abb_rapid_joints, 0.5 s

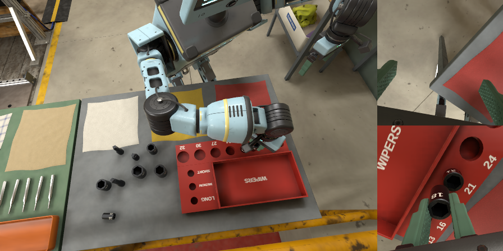R joints 142 24 -99 81 -74 91 -52, 584 -121 105, -1 0 -100, -95 -31 0, 25. L joints 155 46 -94 104 -65 102 -119, 477 222 202, 0 0 -100, 0 -100 0, 110. Torso joints 276. Base. Camera 655 -416 775, -37 18 -91, 55 84 -6
T_ROB_R: MoveAbsJ [142.5,23.9,-99.0,80.9,-73.8,90.8,-52.0], vmax, fine, tool0;
T_ROB_R: g_MoveTo 24.6;
T_ROB_L: MoveAbsJ [155.2,45.6,-94.1,104.3,-65.1,101.5,-119.5], vmax, fine, tool0;
T_ROB_L: g_MoveTo 110.0;
Set_torso [275.5];
Set_base [0.0,0.0,0.0];

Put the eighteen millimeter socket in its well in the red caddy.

T_ROB_R: MoveAbsJ [139.4,19.4,-99.2,79.1,-75.7,88.2,-50.4], vmax, fine, tool0;
T_ROB_R: g_MoveTo 21.7;
T_ROB_L: MoveAbsJ [155.1,45.7,-94.1,104.4,-65.1,101.5,-119.4], vmax, fine, tool0;
Set_base [-0.1,0.0,0.0];
